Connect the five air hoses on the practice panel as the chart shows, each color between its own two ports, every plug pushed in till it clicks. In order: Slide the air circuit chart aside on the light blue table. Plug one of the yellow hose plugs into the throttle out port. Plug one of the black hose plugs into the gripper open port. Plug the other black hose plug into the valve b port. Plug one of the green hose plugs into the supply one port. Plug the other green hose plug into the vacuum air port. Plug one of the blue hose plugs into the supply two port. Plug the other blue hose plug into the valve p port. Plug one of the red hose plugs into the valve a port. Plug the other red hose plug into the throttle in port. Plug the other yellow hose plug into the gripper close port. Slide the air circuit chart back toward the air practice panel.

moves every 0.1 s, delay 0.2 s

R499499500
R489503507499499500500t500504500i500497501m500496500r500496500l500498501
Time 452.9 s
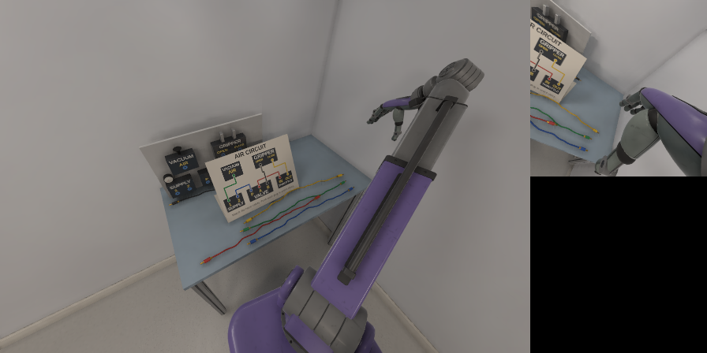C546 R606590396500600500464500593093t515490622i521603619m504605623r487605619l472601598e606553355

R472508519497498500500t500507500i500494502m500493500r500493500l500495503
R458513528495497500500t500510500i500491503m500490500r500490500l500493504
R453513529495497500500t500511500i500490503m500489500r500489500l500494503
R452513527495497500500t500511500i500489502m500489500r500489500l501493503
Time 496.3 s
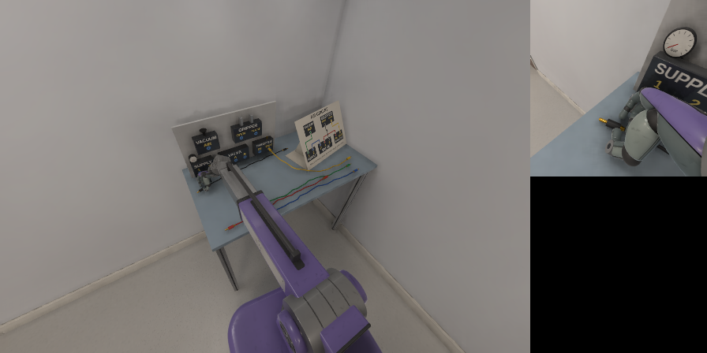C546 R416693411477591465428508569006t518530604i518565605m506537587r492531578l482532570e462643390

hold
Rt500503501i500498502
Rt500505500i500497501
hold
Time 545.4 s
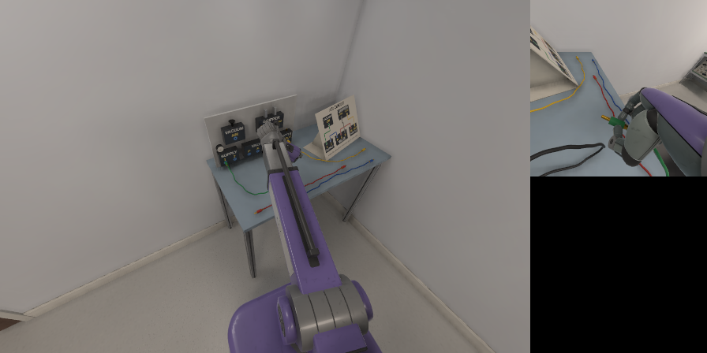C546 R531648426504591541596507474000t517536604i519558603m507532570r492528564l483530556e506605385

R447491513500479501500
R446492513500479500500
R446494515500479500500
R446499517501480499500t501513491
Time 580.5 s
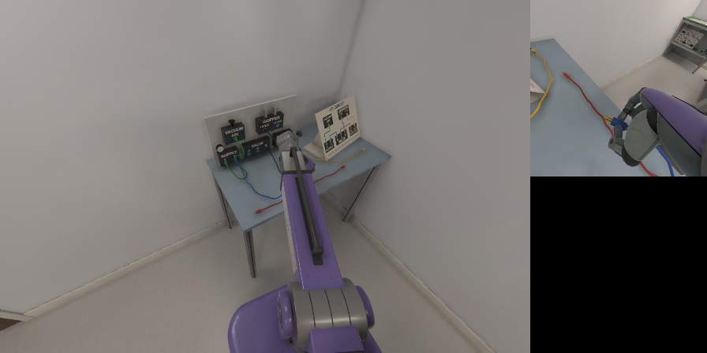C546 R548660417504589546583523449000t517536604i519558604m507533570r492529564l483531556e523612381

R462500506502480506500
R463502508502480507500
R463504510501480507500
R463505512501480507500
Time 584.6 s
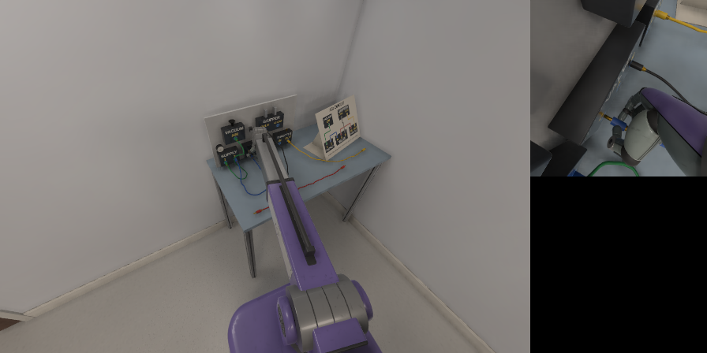C546 R479683465435576502569558543000t518535605i519558603m507533570r492529564l483531556e499628424

R501499500
hold
hold
hold
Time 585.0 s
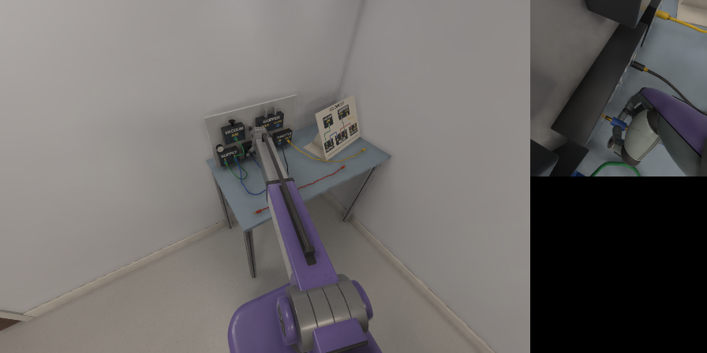C546 R479683465435576502569558543000t518535605i519558603m507533570r492529564l483531556e499628424

hold
R500499501t502508495i502491495l500500501
R499499503t502510494i502489494
R498499504t502511494
R497499504t503513493i503487492l501500501
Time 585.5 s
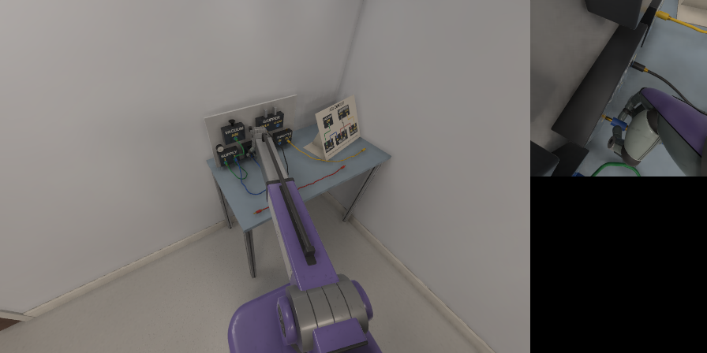C546 R479683466435576502569558543000t518535605i519558603m507533570r492529564l483531556e499628424

R497498504t503515491i503485490
R497499504t504517489i504484488
R498499503t504519488i504482487
Rt505521486i505481485
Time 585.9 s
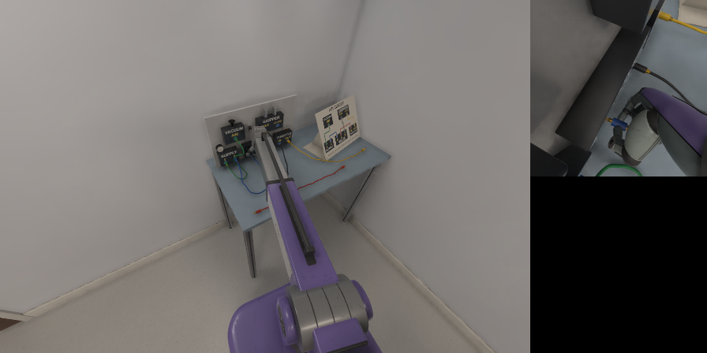C546 R478682467434576502569558543000t517536604i519558603m507533570r492528564l483531557e498628426

Rt505522485i505480484
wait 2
R497498500
hold
R496498500
hold
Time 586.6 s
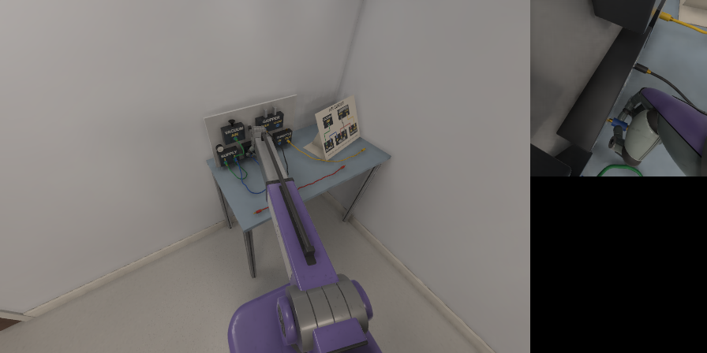C546 R478683467434576502569558543000t517536604i519557603m507533570r492528564l483531557e498628426

hold
R497499501
hold
hold
R495499502
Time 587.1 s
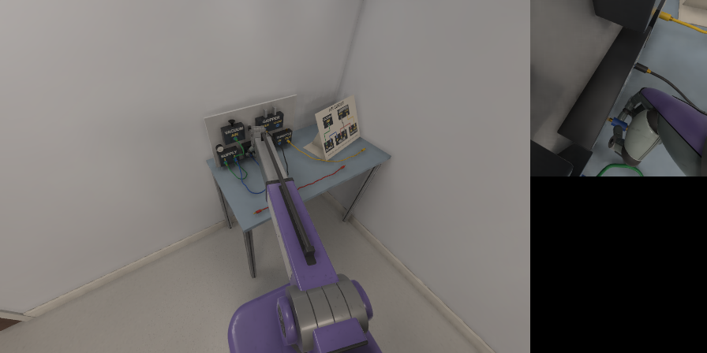C546 R477682467434575502569559543000t517536604i519557603m507533570r492528564l483531557e497628426

R493499504
R493498505
R493498505
R492499505t504522484i505480485
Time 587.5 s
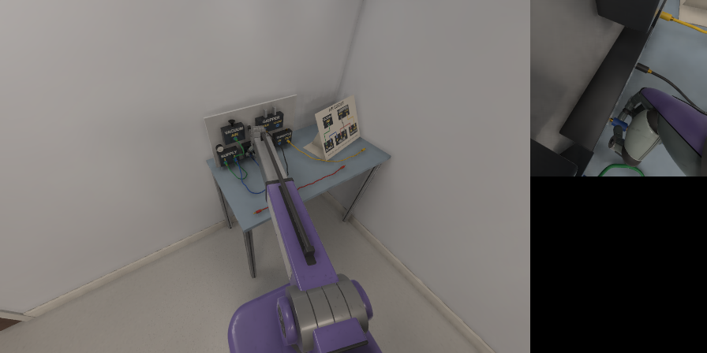C546 R477683468435576502569559543000t517536604i519557603m507533570r492528564l483531557e497628426

R491499506
R490499506
R490499506
R492498504500499500500
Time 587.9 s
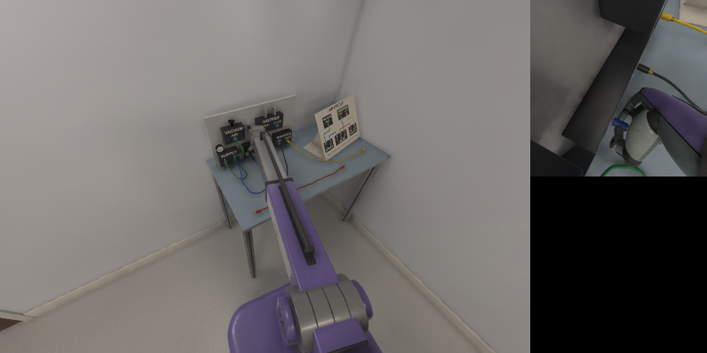C546 R476682469434575503569559542000t516537604i519558603m507533570r492528564l483531557e496628427

hold
hold
R494499500t503511493i503489493
R495499497t501500500i500499500r500500501l499500500
R496499497t500499500i500501500r500500501l500500501
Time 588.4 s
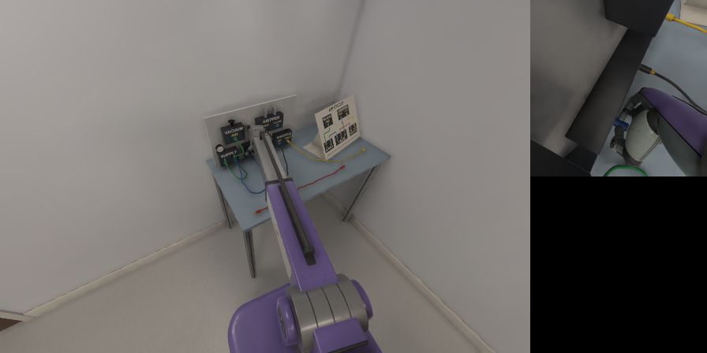C546 R476682469434575503569559542000t515537604i519558603m507533570r492528564l483531557e496628428

Rr500500499l501500500
Rt499498500i500499500r500500499l501500500
Rt500498500i500499500
Rt500495500i500502501m500500501r500500501l500500501
R498498497t501495500i499504501m500500503r500501505l500500502
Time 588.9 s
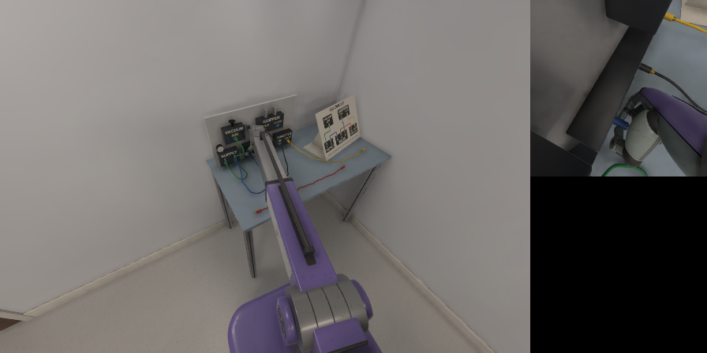C546 R476682468434575503569559543000t515536604i518562604m507533570r492528564l483531556e496628427

R503494491t502496500i499504501m500502511r500501506l500501507
R511489483i499503501m499503510l500501510
R519484471502500498500m499502509r499502509l500501507
R522483462503500497500i500499500m499502505l500500506
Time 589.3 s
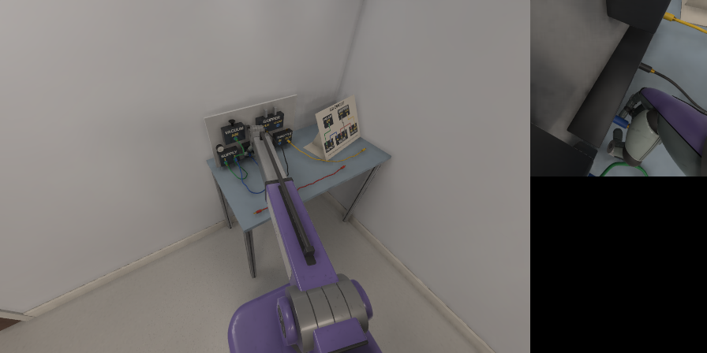C546 R476682467434575502569559543004t516531604i518566605m507533573r492529568l483531559e497627426

R524484454505499496500i500498500m500501503l500500505
R523485450506498495500m500501503r500501502l500501505
R517488448507493493500m500501503l500501502
R510492448507488493500l500501502
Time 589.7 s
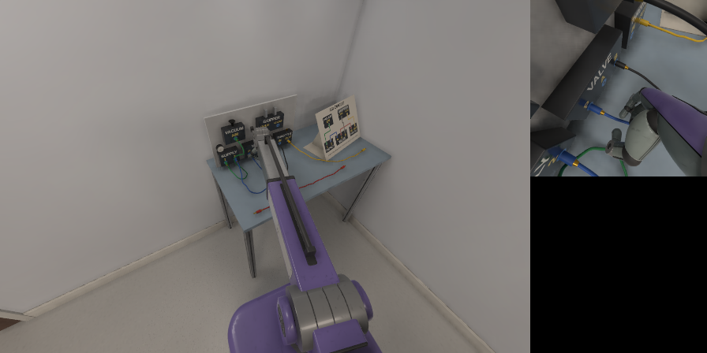C546 R484676453437577505571554545006t517530604i518567605m506535582r491531577l482532568e502623410

R503496453506484493500m500501502
R497500460506483494500m500500502
R493503466506482494500m500500502
R491504469505481495500
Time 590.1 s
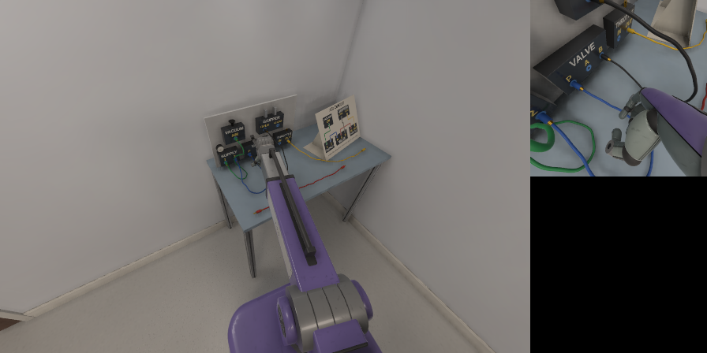C546 R489672431444583504566541562006t517530604i518566605m506536585r491532578l482532570e505621382

R491504471505481496500
R490504472506481496500
R490504472506482497500
R490504474506483497500
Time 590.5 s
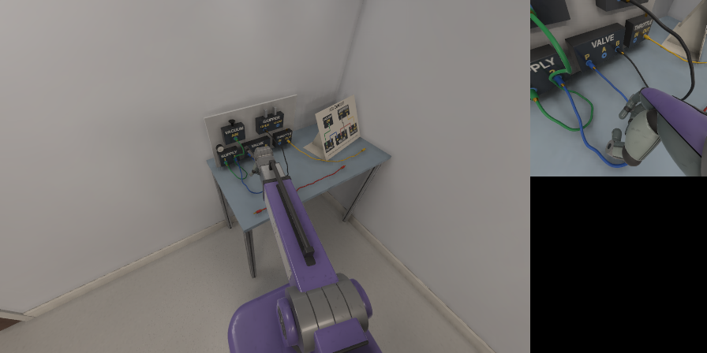C546 R486674420450586498553532579006t517530604i518566605m506536587r491532578l482532570e505623373

R494502483504489499500
R498500493
hold
hold
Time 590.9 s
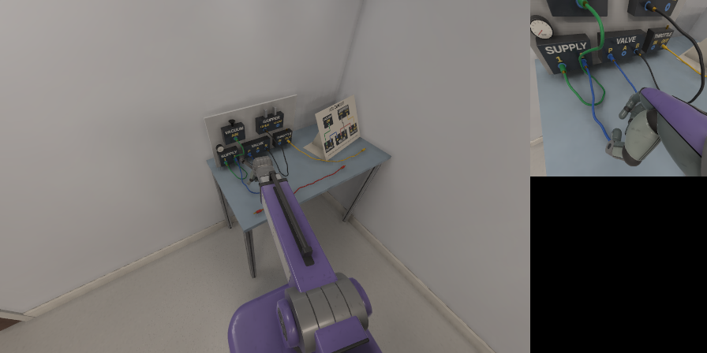C546 R482676411454589494535524591006t517530604i518566605m506536587r491532578l482532570e505625362

hold
B499500500
B492496500
B480489500
R503498498 B467482500
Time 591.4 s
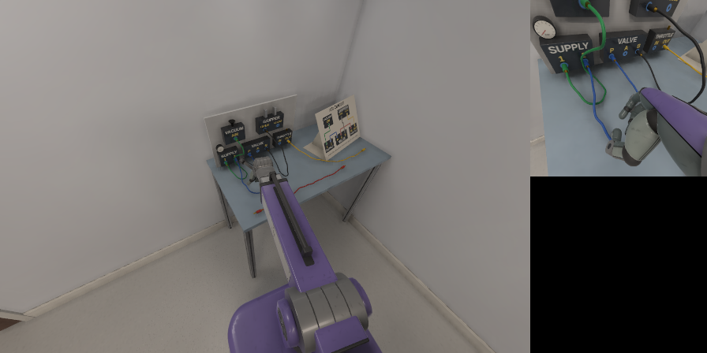C546 R482676410454589494534524591006t517530604i518566605m506536587r491532578l482532570e505625362

B457477500
B452475500
B453476500
B458478500
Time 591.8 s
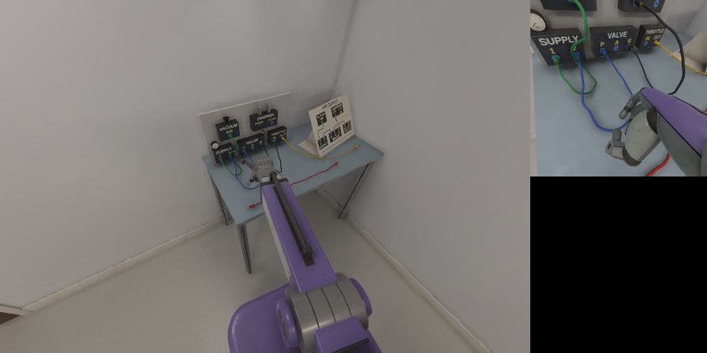C546 R482676410454589494534524591006t517530604i518566605m506536587r491532578l482532570e506625361

B468483500
B482491500
hold
hold
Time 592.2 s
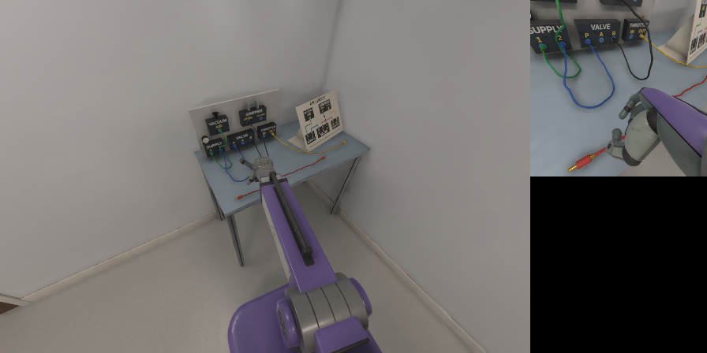C546 R481676411454588494534524591006t517530604i518566605m506536587r491532578l482532570e504625363

hold
hold
hold
R498502498502492500500
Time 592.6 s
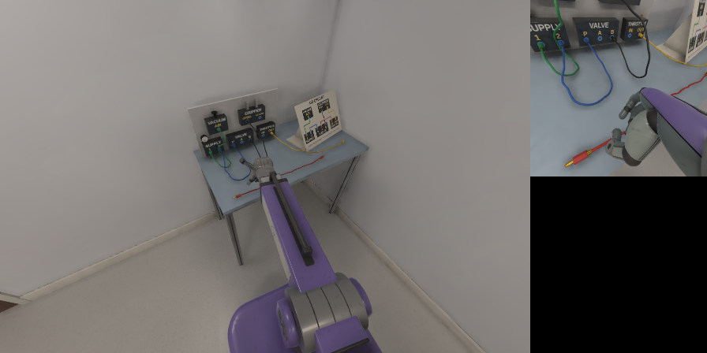C546 R482676410454589494534524591006t517530604i518566605m506536587r491532578l482532570e505625362

R495505496503484499500
R494506494504480499500
R494506494504480500500
R494506494504480500500
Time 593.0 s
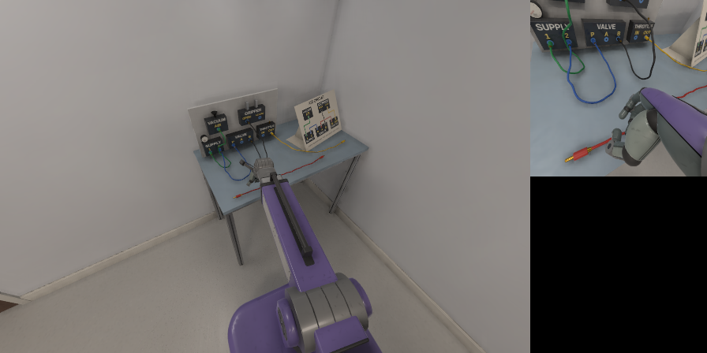C546 R481677410455589491525522594006t517530604i518566605m506536587r491532578l482532570e506626362

R493506495504480500500
R493505495504480500500
R494505495504480501500
R494506494503480501500
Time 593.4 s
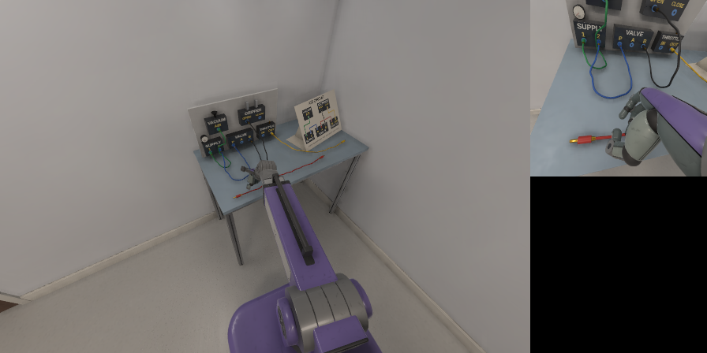C546 R478680407460590484498516599006t517530604i518566605m506536587r491532578l482532570e508630363

R494506494503480502500
R493506495503480502500
R494505495503482502500
R496503497502488501500
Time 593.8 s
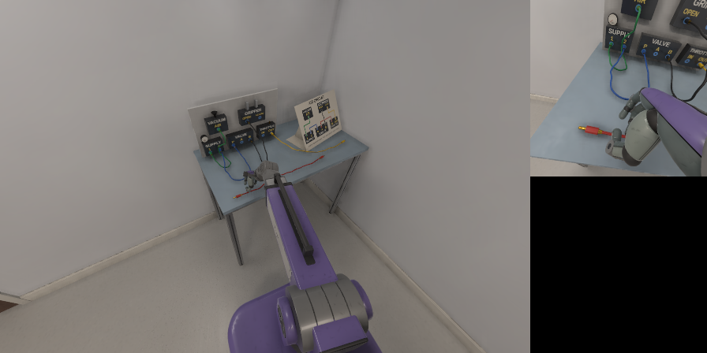C546 R475683405464591478470511595006t517530604i518566605m506536587r491532578l482532570e510633366

R499501498501494501500
hold
hold
hold
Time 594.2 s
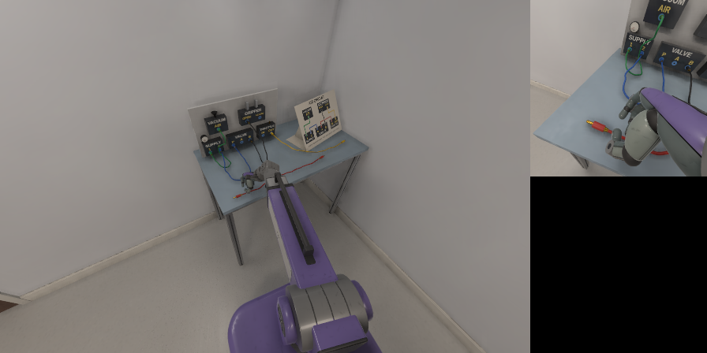C546 R473684403467591475453508588006t517530604i518566605m506536587r491532578l482532570e511635369

hold
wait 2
R491510495500501500500
R482520490
R480524489
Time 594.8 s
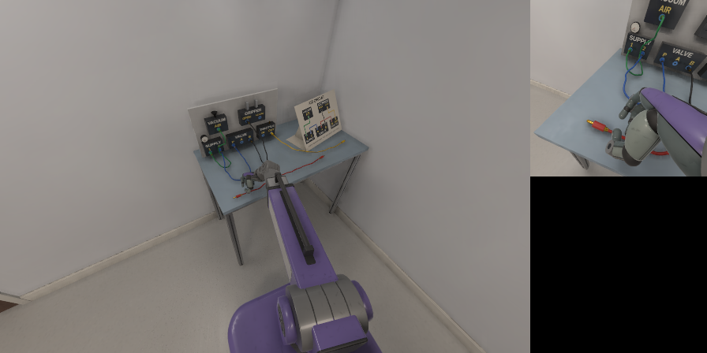C546 R473684403467591474453508588006t517530604i518566605m506536587r491532578l482532570e511635369

R486521492500501500500
R492516495
R497512497
R500507499
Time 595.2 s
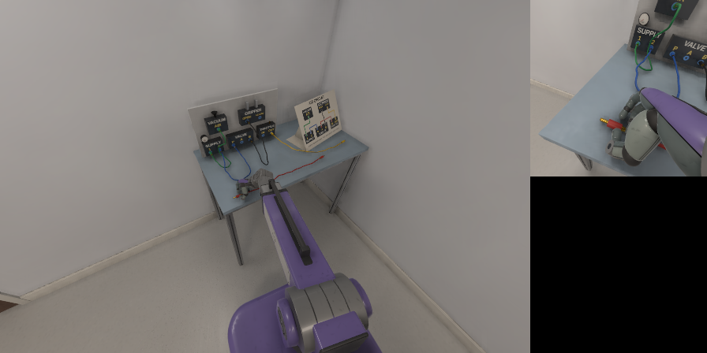C546 R466694400467591475454508589006t517530604i518566605m506536587r491532578l482532570e505643365

hold
R501504499500500499500t500503500i500498501
Rt500505500i500497501
R501503498
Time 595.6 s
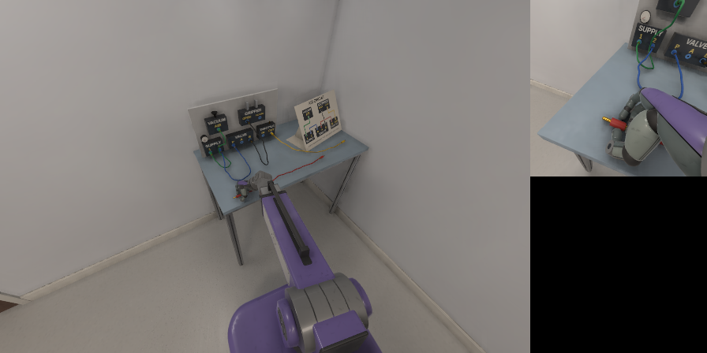C546 R466695400466591475455507589005t517530604i518564603m506536587r491532578l482532570e505644365

Rt500504500i500497501
Rt500501500i500499501
Rt500503498i500497499m500500498r500499498l501500499
Rt501508495i502492496m500498496r500499496l501499496
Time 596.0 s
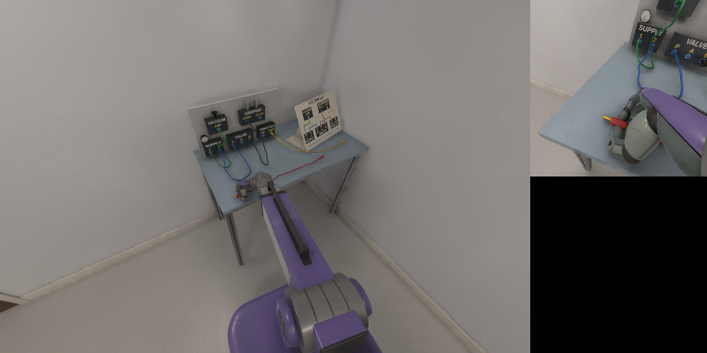C546 R466696400467591475455507589000t518534604i519560603m506536587r491532578l482532570e504644365

Rt501513493i502489494m500498496
Rt501513493i502487493m500498496r500499496l502499496
Rt501513494m500498496r500499496l502500496
Rm500498496r500499496
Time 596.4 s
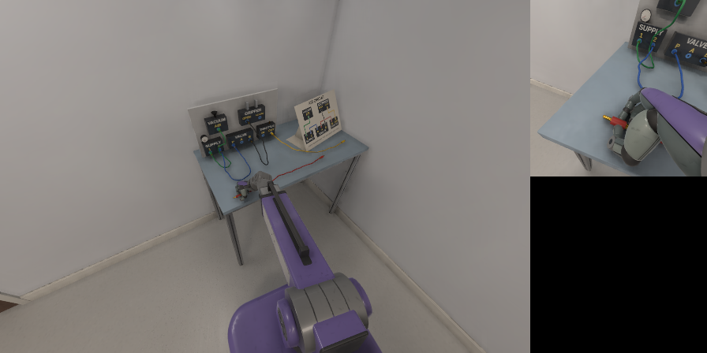C546 R466696400467591475455508589000t518536603i519558602m506534583r492531575l482531566e504644365

Rt501513493m500499496r500499496l501499496
Ri499488493m500499496r500499496l500499496
R500501500m501499496r500499496
R500495500m501499496r500499496l500500497
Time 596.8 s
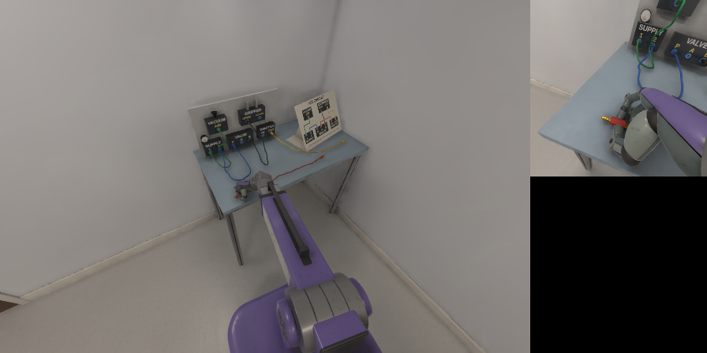C546 R466696400467591475455508589000t518536603i522558603m506532578r492529571l484531561e504644365

R499487501500501500500m500499496r500499496
R496474505500506500500t501511493i500489494r500500496l500501498
R492466510500512500500t501506495i499493496m500500497r500500496
R487469514499517500500t501505496i499494497
